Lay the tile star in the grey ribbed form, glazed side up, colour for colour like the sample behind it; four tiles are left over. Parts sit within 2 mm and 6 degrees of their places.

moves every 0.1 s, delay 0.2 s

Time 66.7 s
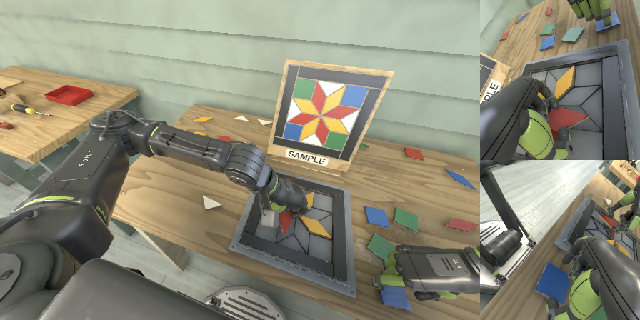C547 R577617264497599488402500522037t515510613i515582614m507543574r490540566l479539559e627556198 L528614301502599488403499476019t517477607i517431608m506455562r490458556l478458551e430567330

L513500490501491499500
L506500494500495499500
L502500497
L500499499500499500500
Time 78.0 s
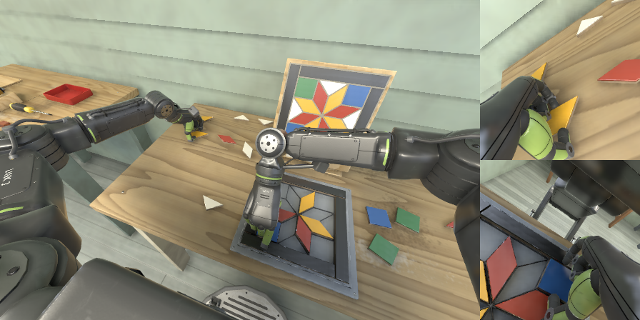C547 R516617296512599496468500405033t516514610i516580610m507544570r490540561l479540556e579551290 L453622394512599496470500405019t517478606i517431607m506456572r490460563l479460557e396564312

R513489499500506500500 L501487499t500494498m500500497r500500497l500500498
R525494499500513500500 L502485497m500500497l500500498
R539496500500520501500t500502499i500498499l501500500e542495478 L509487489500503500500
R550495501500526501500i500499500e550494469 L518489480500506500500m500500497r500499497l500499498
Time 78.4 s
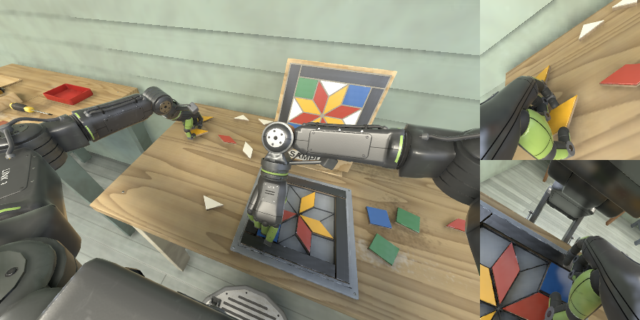C547 R519613296512599495462500407028t516517607i516576608m507544574r490540566l478539560e582549289 L453618394512599496470500405018t517477606i517431608m506456568r490460560l479460555e396564312

R558496501500530500500e555497459 L528489470500509500500
R562498500500533500500e553498451 L535488462500511500500
R562499501500533500500e546500449 L541491456500513500500m500499498r500499499l500499498
R563499501500533500500e540502446 L544497452500514500500
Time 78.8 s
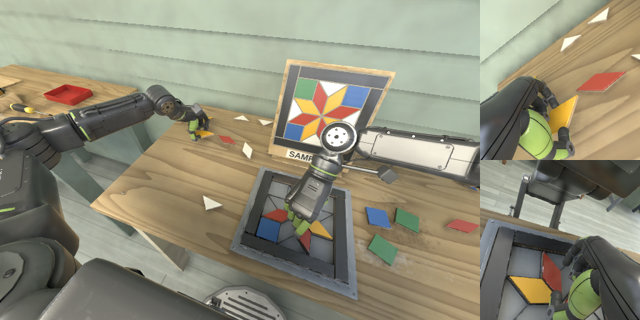C547 R541613297508599491428500430026t516519606i516575607m507544574r490541566l479539560e603548275 L462614384511599495460500408018t517477607i517431608m506456565r490459557l478459553e394562311

R563499501500533500500e533502446 L546499451500514500500
R563500501500534500500e526502447 L546500450499515500500r499499499
R563499501500534500500 L546499451500515500500
R563499501499533500500 L546499451500515500500
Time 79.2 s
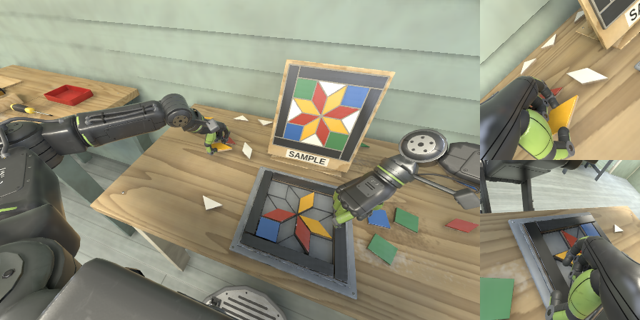C547 R568613298503599488403500474026t516519606i516575607m507544574r490541566l479539560e621548251 L481613364510599493442500418018t517477607i517431608m506455563r490458557l478459551e394562312

R563499501500533499500 L545498451500515500500e524502517
R562500501500533499500 L545499451499514500500e529502519
R562499501500533499500 L545499451499514500500e534504520
R562499501500533500500 L544501452500514499500e539506519
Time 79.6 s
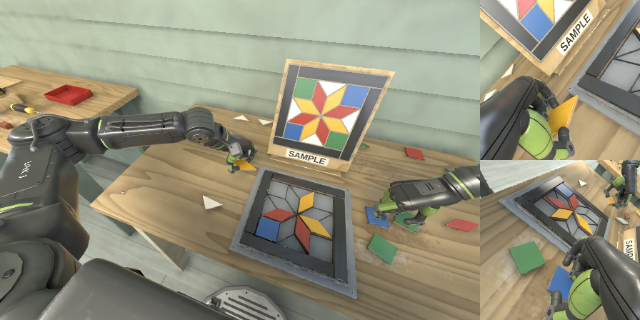C547 R595612299496599488403500526026t516519606i516575607m507544574r490541566l479539560e628550231 L501613343508599491425500434018t517477607i517431608m506455563r490458556l478459551e402564318

R562500500500533500500 L539503458500513499500
R559502500500532499500e501501486 L532506465500511500500
R551506501500528499500 L524506473500508500500
R542510501500523499500 L516504481500505499500
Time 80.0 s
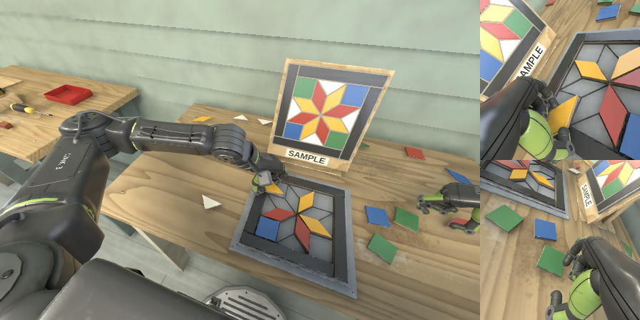C547 R623613300490599491428499570026t516519606i516575607m507544574r490541566l479539560e629552219 L520614323506599490413500450018t517477607i517431608m506455563r490458556l478459551e418566326

R531510500500517499500 L509502488500503499500
R522505500500513499500 L505499493500502500500
R514502500500508499500 L502498496
R507500500501504499500
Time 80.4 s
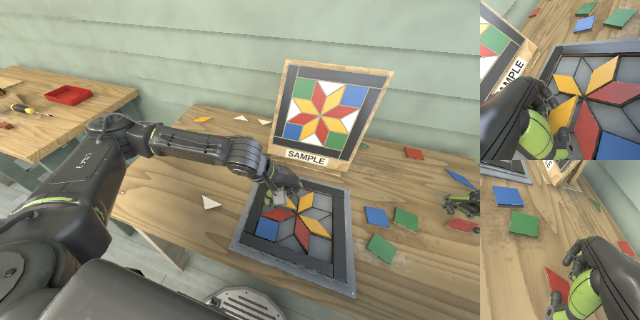C547 R640617300488599494454500589026t516519606i516575607m507544574r490541566l479539560e629554216 L526616316505599489410500457018t517477607i517431608m506455563r490458556l478459551e427569329

R502499500 L499499500
hold
R498498500500500500500
hold
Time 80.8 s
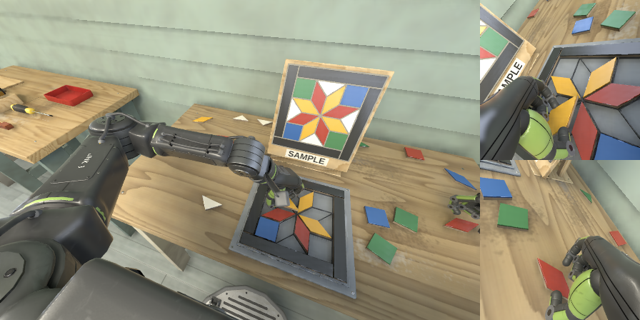C547 R643618301489599495459500591026t516519606i516575607m507544574r490541566l479539560e629554216 L527616316505599489410500457018t517477607i517431608m506455563r490458556l478459551e428569329

hold
R499499499
L498499500
L497499500
hold
L498499499
hold
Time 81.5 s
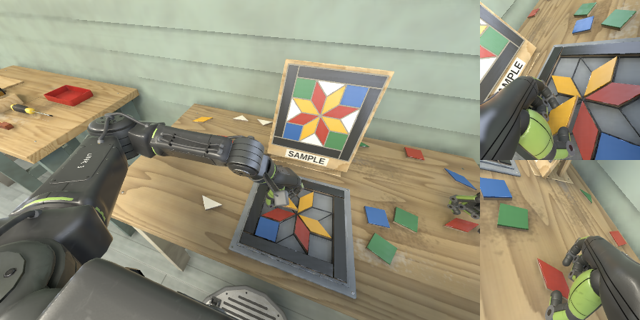C547 R643618301489599495459500591026t516519606i516575607m507544574r490541566l479539560e629554216 L527616316505599489410500457018t517477607i517431608m506455563r490458556l478459551e428569329

hold
R497502499500501500500 L498502500500502500500
R496507498500502500500 L498504500
R497510498 L498507500500501499500
R499510499 L498508499
